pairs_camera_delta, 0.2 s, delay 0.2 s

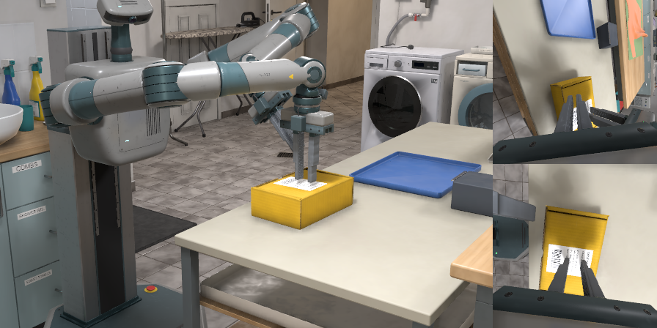R 148 29 1610, 1 96 28, 76 18 -63, 28. L 137 -48 1729, 52 83 -23, 55 -52 -66, 8. Base. Camera 570, 0 -96 -28

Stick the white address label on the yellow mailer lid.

R: position x=-25 y=-3 z=+21 rotation rx=+0.2 ry=+0.0 rz=+0.0 | L: position x=+72 y=-55 z=+71 rotation rx=+6.2 ry=-2.5 rz=+7.0 grip=+1 | base forward=+0 left=+0 turn_left=+0.0
